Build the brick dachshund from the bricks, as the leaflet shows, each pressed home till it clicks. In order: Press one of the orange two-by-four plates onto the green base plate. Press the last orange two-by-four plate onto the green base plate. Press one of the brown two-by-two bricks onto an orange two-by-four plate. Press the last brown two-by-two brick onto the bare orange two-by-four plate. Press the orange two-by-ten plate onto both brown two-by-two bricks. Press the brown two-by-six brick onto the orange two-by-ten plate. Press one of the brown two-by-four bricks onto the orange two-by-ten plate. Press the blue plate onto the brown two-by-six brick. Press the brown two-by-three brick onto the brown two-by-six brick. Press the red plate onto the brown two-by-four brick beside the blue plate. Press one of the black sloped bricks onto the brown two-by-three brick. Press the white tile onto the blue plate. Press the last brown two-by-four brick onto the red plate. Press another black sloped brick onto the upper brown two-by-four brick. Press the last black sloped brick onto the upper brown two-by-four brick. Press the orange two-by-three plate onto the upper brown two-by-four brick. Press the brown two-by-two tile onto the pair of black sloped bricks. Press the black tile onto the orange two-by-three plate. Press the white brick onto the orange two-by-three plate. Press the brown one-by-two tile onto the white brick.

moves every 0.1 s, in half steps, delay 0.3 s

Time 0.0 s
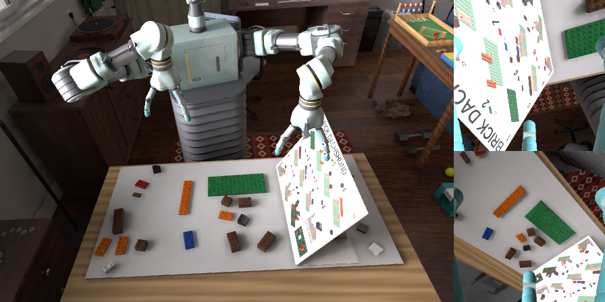C543 R447640455500600500596500527142t500418647i571541647m429541647e382607443 L551657422500600500404500473142t500582647i571459647m429459647e576605488

R499502503 L499502503
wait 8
R498504501t500501500i499500500m501500500 L499502507
R487516486498502501500t500509500i492496500m508496500 L490508524
R473532466498506501500t500512500i490494500m510494500 L481518547
R456552443498512501500t500511500i491494500m509494500 L467530575
R442568425496518500500t500507499i491495499m509495499 L457538594
R432582411494522502500t500506500i491495500m509495500 L449542611
R426588401493526503500t500505500i491495500m509495500 L449546615
R424590398493528503500t500506500i490494500m510494500 L452546612
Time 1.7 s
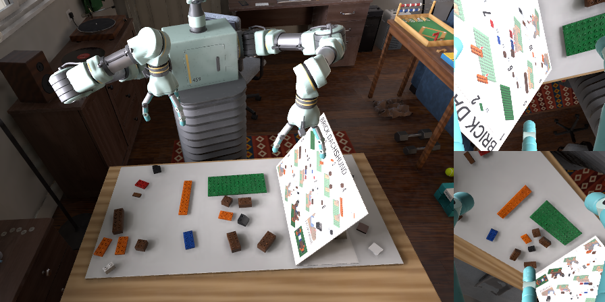C543 R441647447500600499598500522119t500432647i558533647m442533647e374611446 L547661431500600500404500473142t500582647i571459647m429459647e582607493

R423590396493530503500t500507500i490494500m510494500 L456544601
R423592396493530503500t500508500i490494500m510494500 L462540584
R423592396493532503500t500508500i496498500m504498500 L471538569
R423592396492532506500t500508500i496498500m504498500 L480534550
R423590396492534506500t500508500i496498500m504498500 L486530534
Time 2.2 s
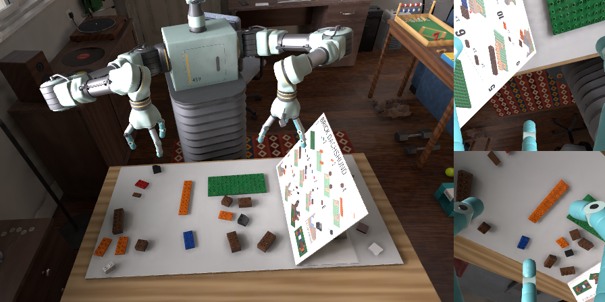C543 R426663428498600496600502504092t500441647i545526647m455526647e361622452 L538669451500600499404500473142t500582647i571459647m429459647e590613500

R426590397492532506500t500508500i497498500m503498500 L493520518
R426590397493532505500t500505499i490494498m510494498
R426590397493530505500t500502500i499499500m501499500
R427588400493528505500t500501500
R432584407493524505500
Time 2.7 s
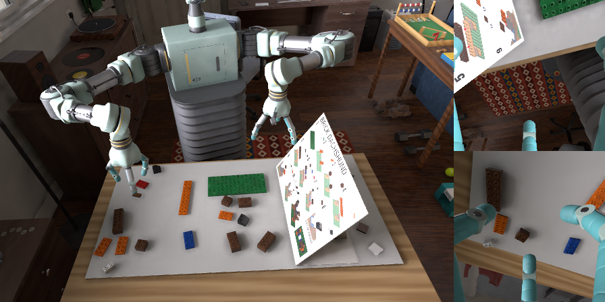C543 R410682406493600493598505481074t500454647i538522647m462522647e358632453 L535675460500600500404500473142t500582647i571459647m429459647e592617501

R442578418495520504500t500501500i502501500m498501500
R455570434494516502500
R467562449496512502500
R482552468
R494542485
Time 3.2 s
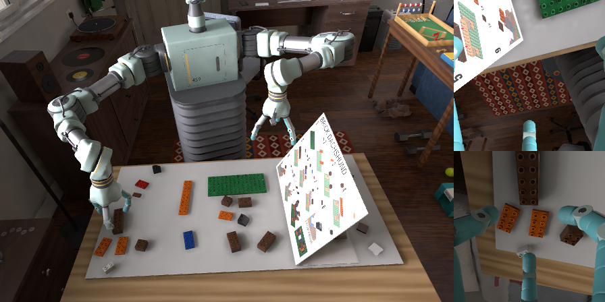C543 R393701385488599492592508462072t500456647i538522647m462522647e363640450 L535675460500600500404500473142t500582647i571459647m429459647e592617501

R499526498
R501512502
hold
hold
hold
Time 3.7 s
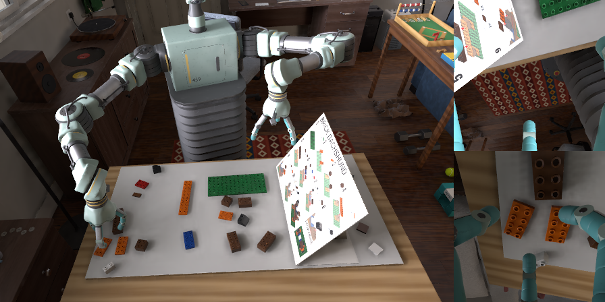C543 R390709381487599491591508459072t500456647i538522647m462522647e365644449 L535675460500600500404500473142t500582647i571459647m429459647e592617501

hold
hold
R502500506 L502504504
hold
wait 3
R503514501
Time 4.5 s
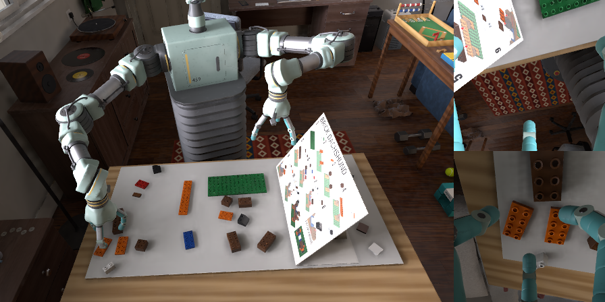C543 R391709381487599491591508459072t500456647i538522647m462522647e365644449 L535675460500600500404500473142t500582647i571459647m429459647e592617501

R504528500
R504540500
R504538500
R503532501
R501522502
R501512497
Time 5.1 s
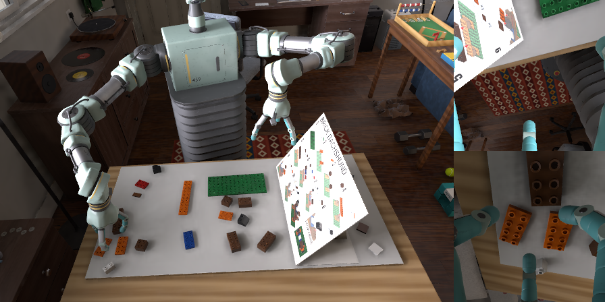C543 R391715381487599491591508459072t500456647i538522647m462522647e367647449 L535675460500600500404500473142t500582647i571459647m429459647e592617501

R502506490498500501500
R504502479
R505502470
R505502470
R503500477i500501500
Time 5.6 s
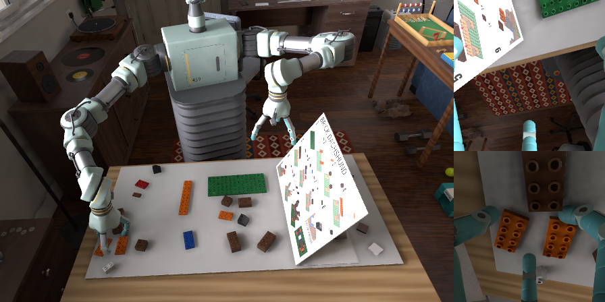C543 R391717379487599491591508459072t500456647i538521646m462522647e369649448 L535675460500600500404500473142t500582647i571459647m429459647e592617501

R503492488
R501480497
R502464504
R500454504
R500462504
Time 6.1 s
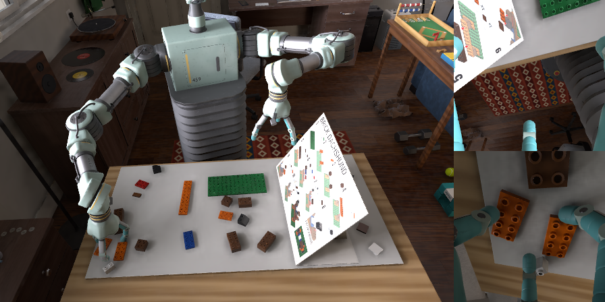C543 R392716374487599491591508459072t500456647i538522646m462522647e373648445 L535675460500600500404500473142t500582647i571459647m429459647e592617501

hold
hold
hold
R512500502503474497500t500504495i496498495m504498495
R523500503506448493500t500509491i490494486m510494486
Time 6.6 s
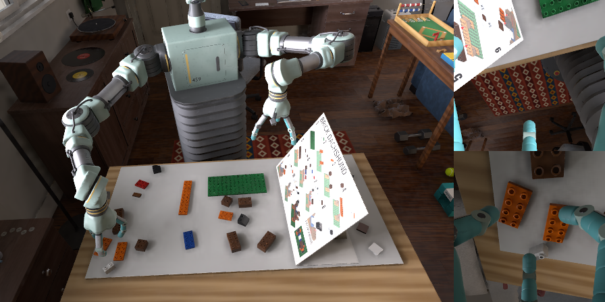C543 R392710375487599490591508459072t500456647i538522646m462522647e372645445 L535675460500600500404500473142t500582647i571459647m429459647e592617501

R531500502509426492500t500511488m509495487 L500502504
R532502504509420492500t500509495i497498500m502499500
R529502503512418493500t500508497i492495499m508495499
R527506502511418495500t500497500i499499497m501499497
R524512501514418496500t500497497i500500495m500500495
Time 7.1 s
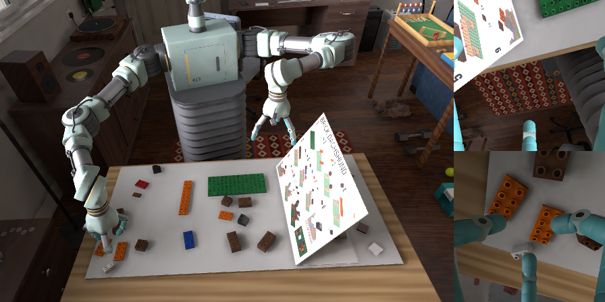C543 R396710374494599492600505492050t500468635i529516635m471517635e373644445 L535675460500600500404500473142t500582647i571459647m429459647e592617501

R520520502512422497500t500502496i497499495m503499495
R514526503510442498500t500500499i502501500m498501500
R508530503504464500500t500499500
R502524506t500498500i503502501m497502501
R500514504m499501500
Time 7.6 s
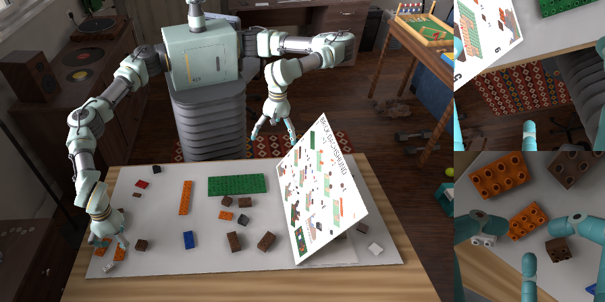C543 R401713374500600499587500549044t500469633i525515632m474515632e379644442 L535675460500600500404500473142t500582647i571459647m429459647e592617501

R500504504
hold
hold
R501514502
R501528502
R501538502
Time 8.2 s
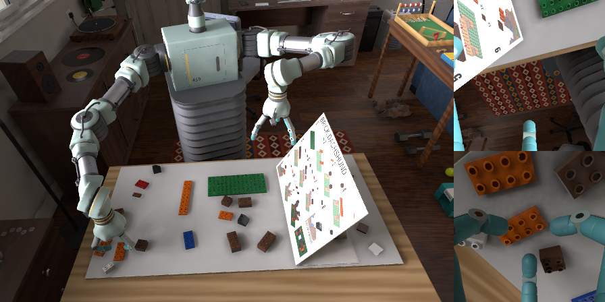C543 R401716374500600500585500552048t500468633i527516633m473516633e380646442 L535675460500600500404500473142t500582647i571459647m429459647e592617501

R499536503
R502528504
R499520503
R502512504
hold
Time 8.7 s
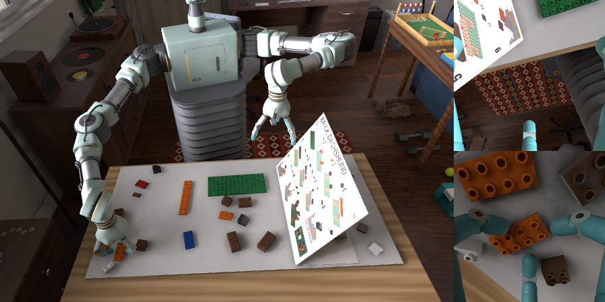C543 R401722374500600500585500552048t500468633i527516633m473516633e382649441 L535675460500600500404500473142t500582647i571459647m429459647e592617501

hold
R500504504502500499500
hold
Rm499500501
hold
Rt500508501i493496501m507496501
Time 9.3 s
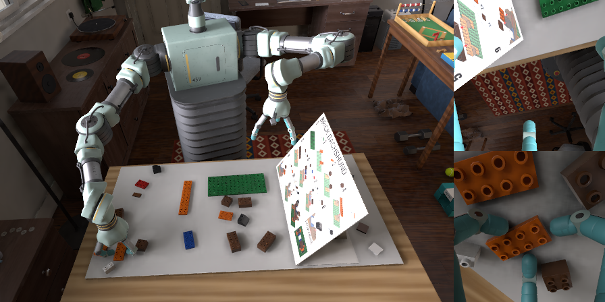C543 R401723374500600500585500552048t500468632i527516632m473516632e383650441 L535675460500600500404500473142t500582647i571459647m429459647e592617501

Rt500501501i498499500m501499500
Rt500502499i496498498m504498498
Rt500505497i493496496m508496496
R497504503t500506498i493496497
hold
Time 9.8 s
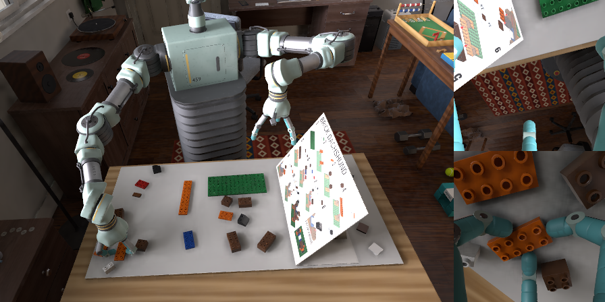C543 R401723374500600500585500552040t500472632i524514632m476514632e383650441 L535675460500600500404500473142t500582647i571459647m429459647e592617501

Ri496498499m505496498
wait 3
R500496504
R502486504
R505466507
R513450516t500502499i500500501m502496498
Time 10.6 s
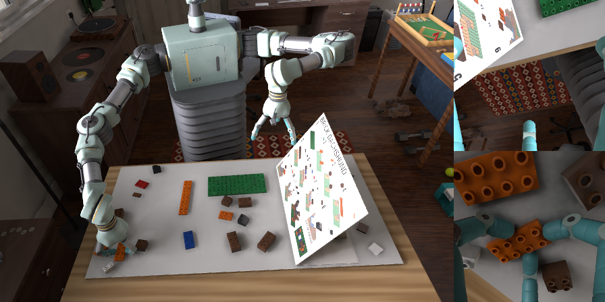C543 R401723374500600500585500552034t500474632i520512631m479513631e383650441 L535675460500600500404500473142t500582647i571459647m429459647e592617501

R539450540m502495498
R570462568
R601478594i500499500
R617488607
R625494614500498500500t500504498i499499499m503496498
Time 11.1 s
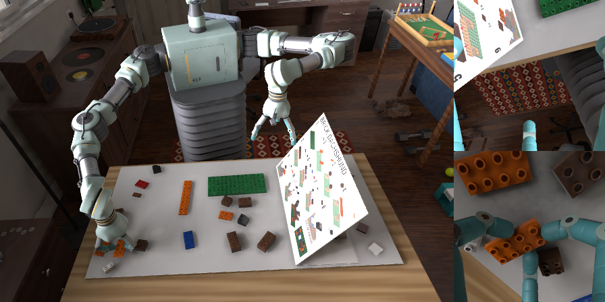C543 R406715379500600500585500552033t500473632i519511631m479513631e377645443 L535675460500600500404500473142t500582647i571459647m429459647e592617501

R625496616i498499499
R626496618i498499499m504495498
R625498616
R626498618
R625500616m504495497
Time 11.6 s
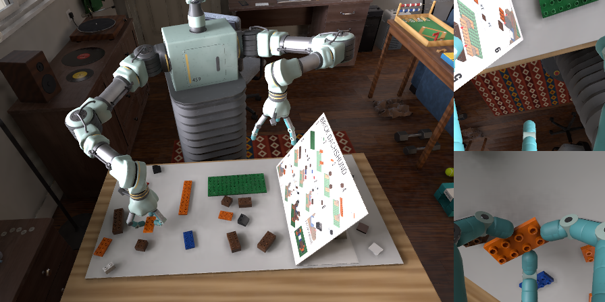C543 R432713401500600499585501553033t500473632i519510631m479513632e376646444 L535675460500600500404500473142t500582647i571459647m429459647e592617501

R625498616
R622498613500498500500
R615498608
R605502599
R588508584
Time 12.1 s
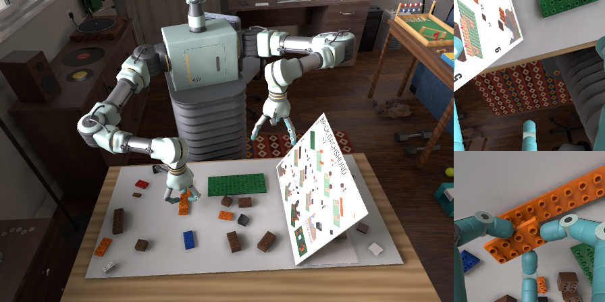C543 R456713422500600500585500553033t500473632i519510631m479513632e390650439 L535675460500600500404500473142t500582647i571459647m429459647e592617501

R571514570
R546524546
R526528526501500497500
R509524511
hold
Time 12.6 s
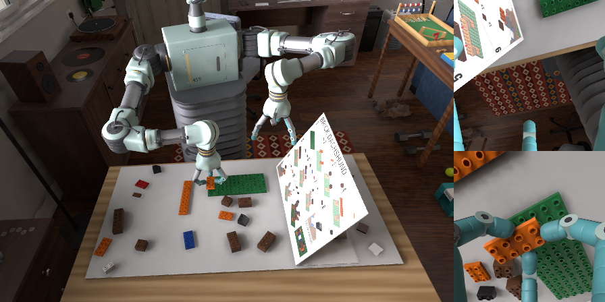C543 R477714441499600500584501554033t500473632i519510631m479513632e407655437 L535675460500600500404500473142t500582647i571459647m429459647e592617501

R498506501
hold
R498502501
Rt500505498i499500500
hold
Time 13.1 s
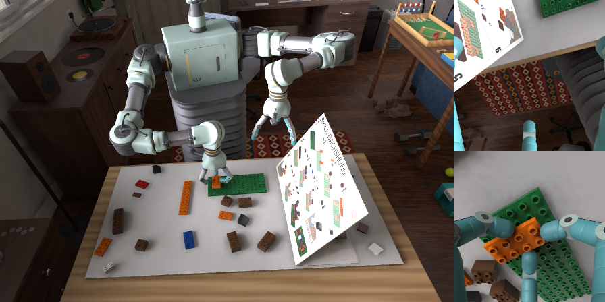C543 R478717442500600500584500554033t500473632i519510631m479513632e408657437 L535675460500600500404500473142t500582647i571459647m429459647e592617501

hold
R496502502
R494502500
hold
hold
hold
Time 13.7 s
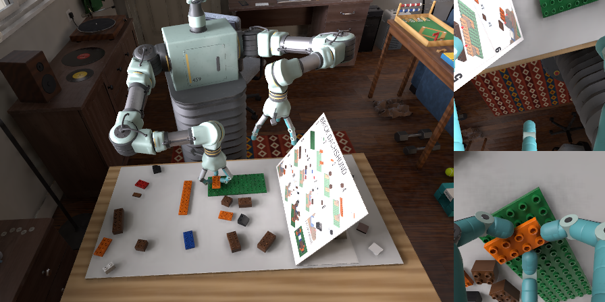C543 R478717442500600500584500554033t500474632i519511631m479513632e408657438 L535675460500600500404500473142t500582647i571459647m429459647e592617501

hold
R499504503504498500500
R498506501511498500500
R498508501515498500500
R498508501515498500500
R498508501512498502500
R498510501
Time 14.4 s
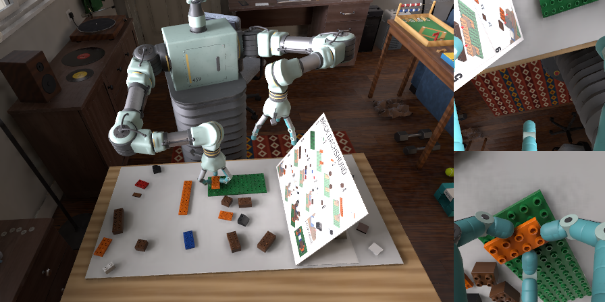C543 R478718442500600503584498554033t500474632i519511631m479513632e407658438 L535675460500600500404500473142t500582647i571459647m429459647e592617501

R498510501
R499510503
R501508502t500505497i500500501m504494496
R500506500
R498504501i498499498m504494497
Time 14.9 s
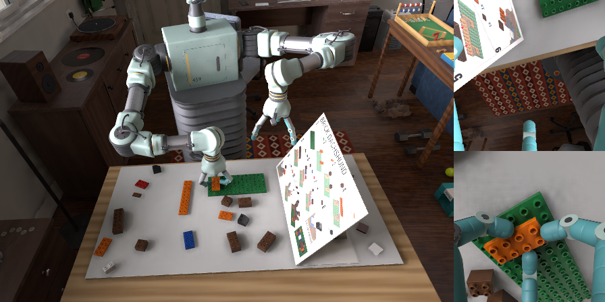C543 R478719442500600510583495555033t500474632i519511631m479513632e407659438 L535675460500600500404500473142t500582647i571459647m429459647e592617501

R494504502
Rt500504498i499500499
R497506503
hold
hold
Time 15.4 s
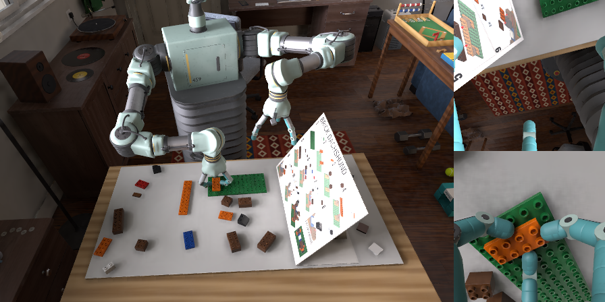C543 R477720442500600510583495555033t500474632i518511630m478513632e407659438 L535675460500600500404500473142t500582647i571459647m429459647e592617501

hold
Rt500502499m502497498
R498502501t500500501m501500500
Rt500498500i501501500m499501500
R498500501498500501500t500497500i503502500m497501500
R499494503494500500500t500495500i504502500m496502500
R499486503488500498500t500495501i507503501m495502502
R500480504486500497500i506503502m497502501
R499480503484500498500t500499500
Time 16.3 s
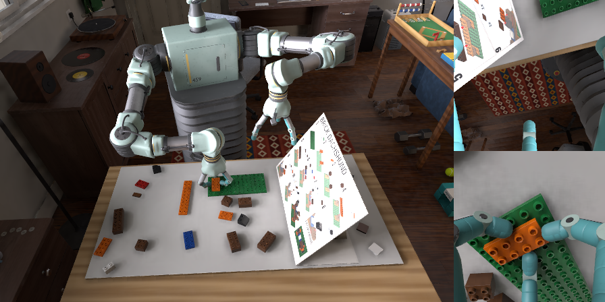C543 R477720442499600508584496555040t500470632i521513631m475515631e408659438 L535676460500600500404500473142t500582647i571459647m429459647e592617501

Ri503502501
Rm499500500
hold
hold
R500500494500514500500t500508500i493496500m507496500
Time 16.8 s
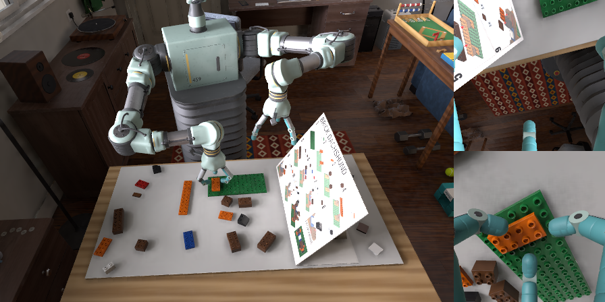C543 R478717442500600500583500555048t500468632i527516632m473516633e407656437 L535675460500600500404500473142t500582647i571459647m429459647e592617501

R501500487500530500500t500512500i490494500m510494500
R502502480500542500500i490494500m510494500
R502502480500542500500t500511500i490494500m511494500
R501502487500530500500t500501500i499500499m501500499
R500502494t500502498i495497496m505497496
R500502500498506501500t500500501i497498500m503498500
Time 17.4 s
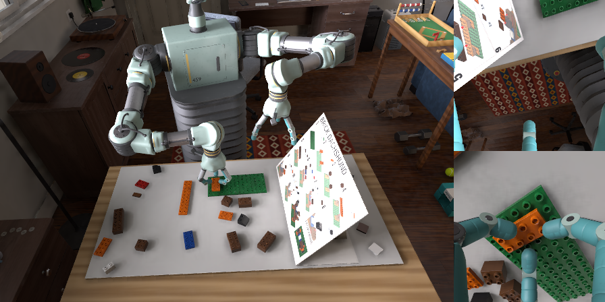C543 R478717439500600500592500538022t500481632i517510633m483509633e408658438 L535675460500600500404500473142t500582647i571459647m429459647e592617501

Rt500503501
R498506501t500503501i498499502m502499502
R498508501t500501499i498499499m502499499
R498514501t500507496i491495494m509495494
R499516503t500502500i499500500m501500500
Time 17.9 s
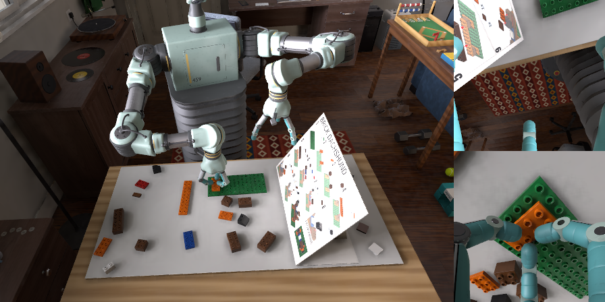C543 R478717438499600500595501531014t500484633i513507632m488507632e408658438 L535675460500600500404500473142t500582647i571459647m429459647e592617501

R499518503t500502499i498499499m503499499
R499518503t500499502i504502503m496502503
R499524503t500498503i504502503m496502503
R499528503i504503504m495503504
R499534503t500498504i505503504m494503504
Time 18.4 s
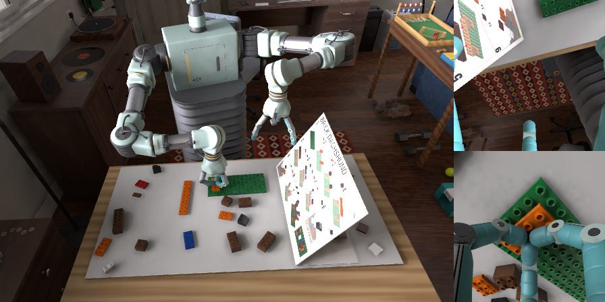C543 R478719438500600499595501531004t500488630i508505630m492504630e408659438 L535675460500600500404500473142t500582647i571459647m429459647e592617501

R499536503t500497504i506503505m494503504
Rt500497505m493504505
Rt500496504i505503504m495503504
Rt500499502i501500502m500500502
R499530503t500501501i498499500m502498500
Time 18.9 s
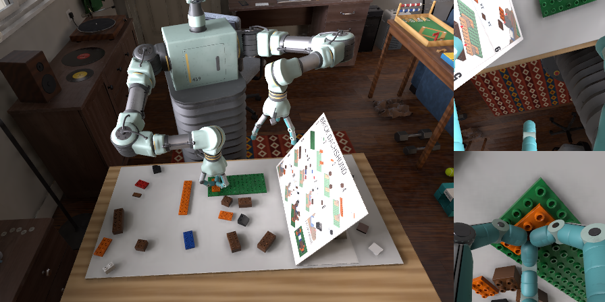C543 R478719438500600499595500531005t500488630i508505629m492505629e408660438 L535675461500600500404500473142t500582647i571459647m429459647e592617501

R497512503t500503500i496498499m504498499
R495490504i496499499m504498499
R494474502i496499500m503499500
R496460502t500500501i497500500
R504452498t500496503i504504503m496503503
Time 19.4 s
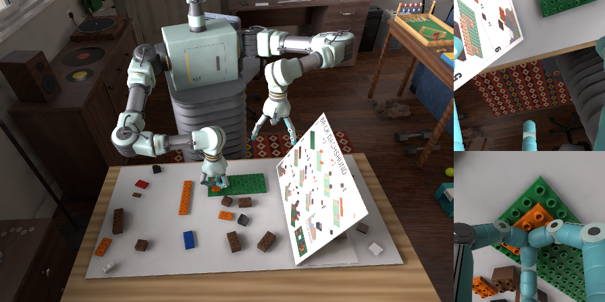C543 R479720437500600499595501531001t500491629i508503628m493504628e408660438 L535676460500600500404500473142t500582647i571459647m429459647e592617501

R510452493i504504503m496503503
R512468493
hold
R502498499
hold
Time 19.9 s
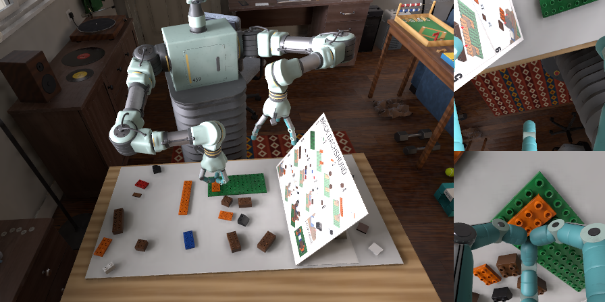C543 R479711436500600499595501532009t500487632i511506632m490506632e409654437 L535675460500600500404500473142t500582647i571459647m429459647e592617501

hold
hold
R481488491500496500500t500492500i508504500m492505500 L495480513
R461478475500492500500t500483500i515509500m485509500 L492458523
R428478452500484500500t500483501i515509500m485509500 L489428535
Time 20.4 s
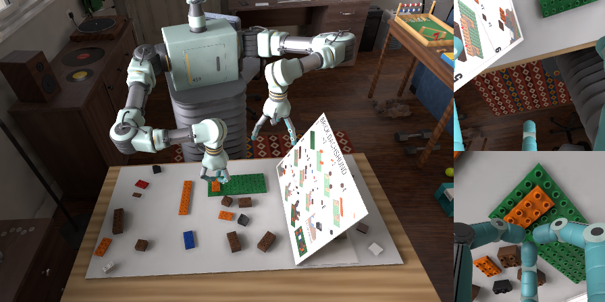C543 R480710436499600500595501532011t500486632i511507632m489506632e410654437 L535675460500600500404500473142t500582647i571459647m429459647e592617501

R402488437501476497500 L484410544
R380498423502468499500 L481394552
R370502414500464500500 L480388554
R366506409500460500500t500500499 L481394553
R366508409500458500500 L484404550
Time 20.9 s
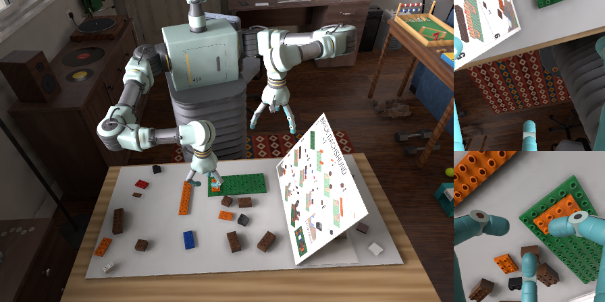C543 R466707427500600500590500543047t500468633i527516632m473516632e396649437 L533661467500600500404500473142t500582647i571459647m429459647e592608504

R366506409500454500500 L488420544
R367506411500452500500 L490434537
R367506411498452501500 L491456530
R367506411498452501500 L492472523
R366506409498454501500 L495488515
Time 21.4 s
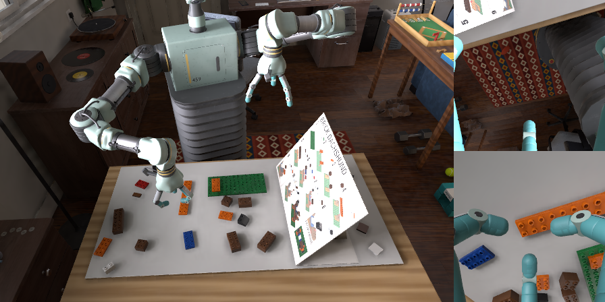C543 R435708406500600501571499571048t500468632i528516632m472516632e376643443 L530640477500600500404500473142t500582647i571459647m429459647e591597510

R366506409500454500500
R369506410500456500500
R372506413500458500500
R381508420498464501500
R392510429498470501500
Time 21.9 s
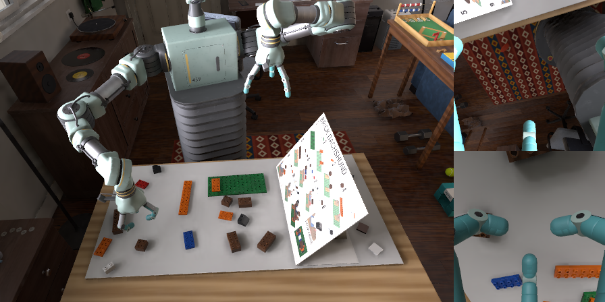C543 R406709388500600501545499590048t500468632i528516632m472516632e369640446 L529638479500600500404500473142t500582647i571459647m429459647e590594511

R410514441498476501500
R426520453498482501500
R455528471498488501500
R477532486
R493524499
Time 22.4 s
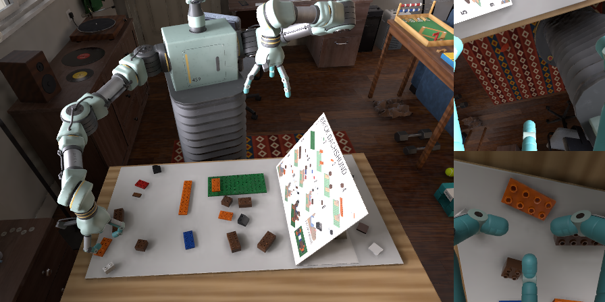C543 R387712375501600501528499596048t500468632i528516632m472516632e375641443 L529638479500600500404500473142t500582647i571459647m429459647e590594511

hold
R500504504 L500502504
hold
hold
hold
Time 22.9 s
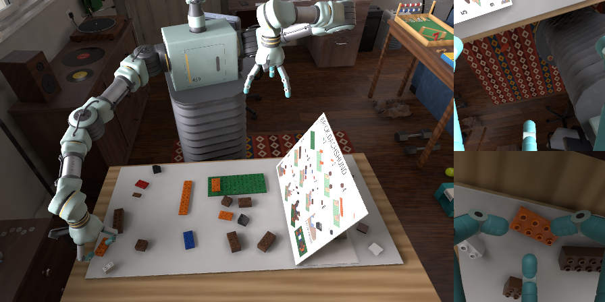C543 R384716373500600500525500597048t500468632i528516632m472516632e378644442 L529638479500600500404500473142t500582647i571459647m429459647e590594511

hold
hold
R504498505
R505498507
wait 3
R500514504
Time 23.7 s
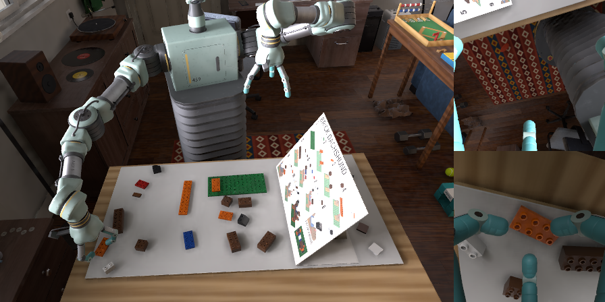C543 R384716373500600500525500597048t500468632i528516632m472516632e378644442 L529638479500600500404500473142t500582647i571459647m429459647e590594511

R500530504
R502540504
R501536502
R502528504
R502518504
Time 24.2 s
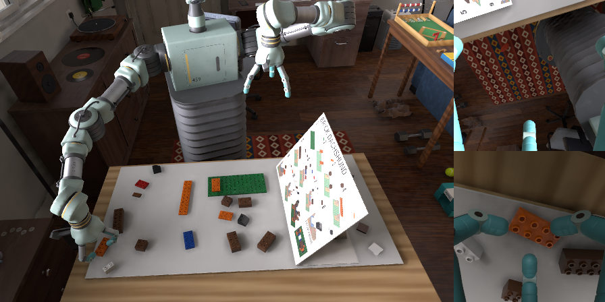C543 R384720373500600500525500597048t500468632i528516632m472516632e379646442 L529638479500600500404500473142t500582647i571459647m429459647e590594511

hold
R502504504
hold
Ri500500501
Rm499500501
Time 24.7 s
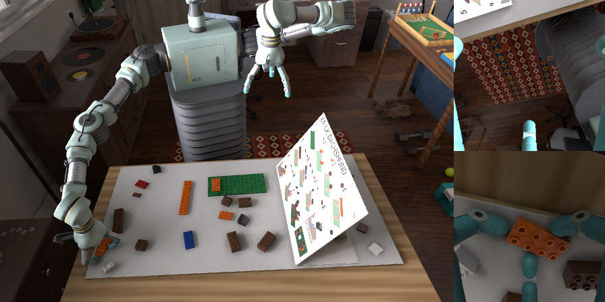C543 R384723373500600500525500597048t500468632i528516632m473516632e381648442 L529638479500600500404500473142t500582647i571459647m429459647e590594511

hold
Rt500508501i493495501m507496501
Rt500501501i498499500m502499500
Rt500502499i496498498m504497498
Rt500505497i492496496m508495496
Rt500506498
Rm506497498
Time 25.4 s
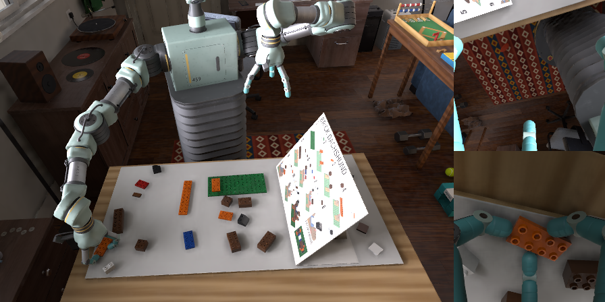C543 R384723373500600500525500597040t500472633i524514632m476514632e381648442 L529638479500600500404500473142t500582647i571459647m429459647e590594511

Rt500503500i494497498
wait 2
Rt500503499
hold
R500494504
R502484506
R505466507
R515452511500498500500i493499497m507499497
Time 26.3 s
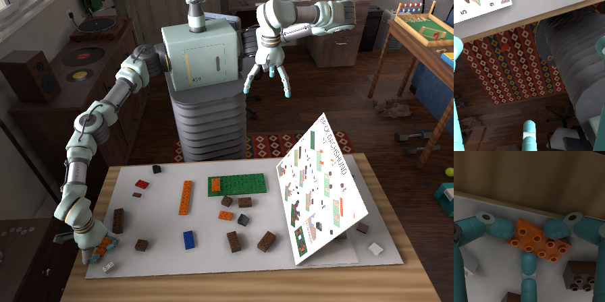C543 R384723373500600500525500597035t500475632i522512632m478512631e381648442 L529638479500600500404500473142t500582647i571459647m429459647e590594511

R547452528
R583462547500494500500
R614478565500494500500
R634488576500492500500i492500497
R645494580500492500500t500500501
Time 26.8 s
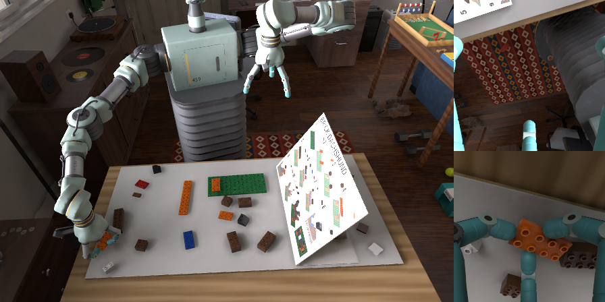C543 R390715376500600500524500597033t500477631i522511631m478512631e375643444 L529638479500600500404500473142t500582647i571459647m429459647e590594511

R649498580500490500500
R649498580500488500500
R649498580501488497500t500501499i495498498m506498498
R647498581501488497500
R646498579502488499500
